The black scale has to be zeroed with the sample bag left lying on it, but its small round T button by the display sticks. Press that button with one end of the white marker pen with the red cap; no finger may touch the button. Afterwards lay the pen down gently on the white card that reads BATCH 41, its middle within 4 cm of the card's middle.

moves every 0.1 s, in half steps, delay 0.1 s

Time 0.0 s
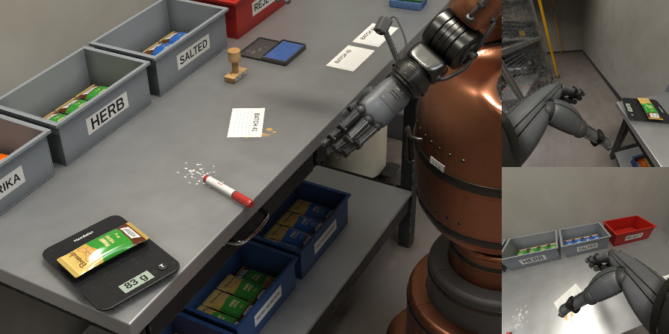C534 R505672661437567462466520592080t513490603i518589604m503590605r489590602e591584684 L524670524431568526537502593081t513510603i518411604m503411605r489410602e618585542

hold
Lm500501500
Li498500500m500516499r500509501
Li496500500m500537488r500536496
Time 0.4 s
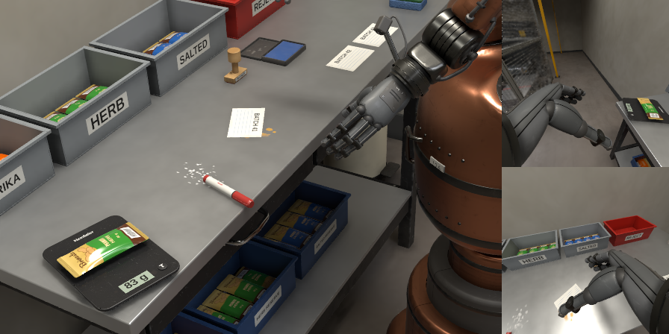C534 R505672661437567462466520592080t513490603i518589604m503590605r489590602e591584684 L524670524431568526537502593081t513510603i518411604m503411605r489410602e618585542

Li496500500m501547468r502554473
Li497500500m502536463r502545457
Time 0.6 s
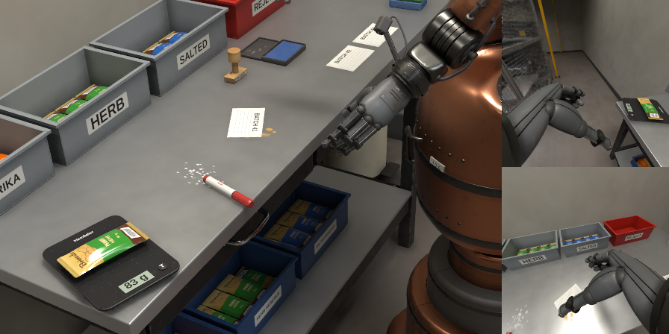C534 R505672661437567462466520592080t513490603i518589604m503590605r489590602e591584684 L524670524431568526537502593074t513510603i515411604m503437600r489433602e618585542

Lm502517472r502522461
hold
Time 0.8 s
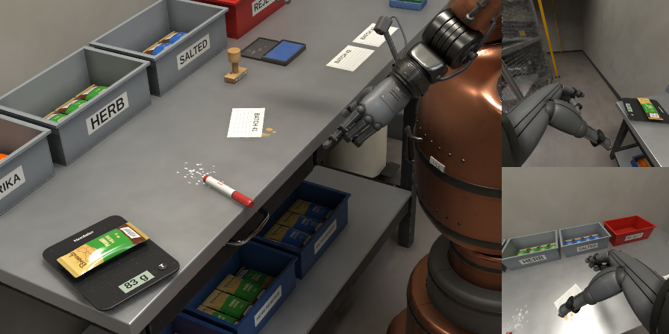C534 R505672661437567462466520592080t513490603i518589604m503590605r489590602e591584684 L524670524431568526537502593062t513510603i513411604m505461573r491466570e618585542

Lm500502494
Lt500499500i500501500m500500496r500499496
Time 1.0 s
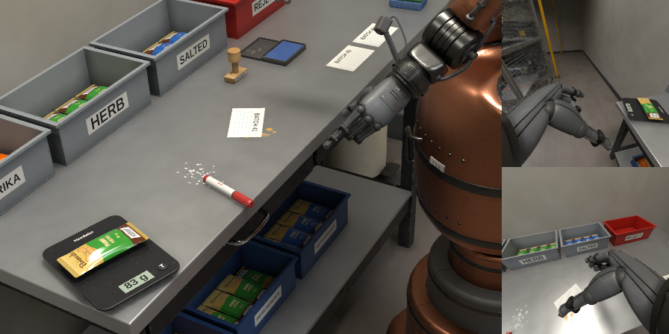C534 R505672661437567462466520592080t513490603i518589604m503590605r489590602e591584684 L524670524431568526537502593061t513510603i513411604m505463566r491467559e618585542

L496504505t500488501i500511501
L490510512498502499500t500486501i500514501
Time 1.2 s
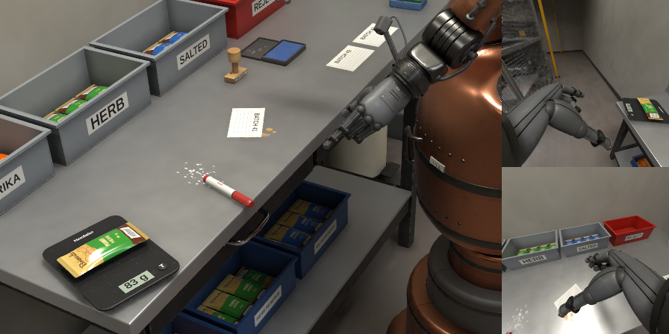C534 R505672661437567462466520592080t513490603i518589604m503590605r489590602e591584684 L524670524431568526537502593059t513510603i513412604m505464563r491466557e618585542

L480524527498506496500t500486501i500515501
L468538541498510496500t500488500i500513500
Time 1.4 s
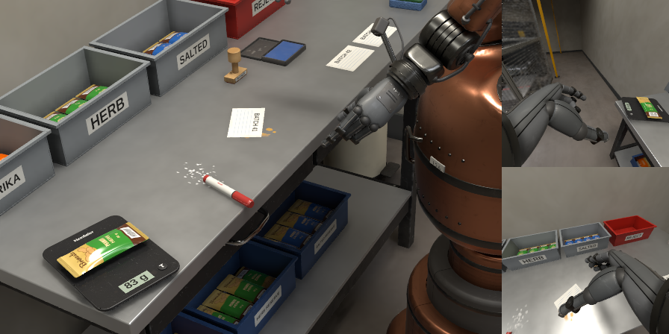C534 R505672661437567462466520592080t513490603i518589604m503590605r489590602e590584684 L523671525432569526538502592044t513499604i513423605m505463563r491466556e616586542

L455550554497512495500t500496500i500505500r500500499
L448556563497512495500t501485499i501514499m500500498r500500498
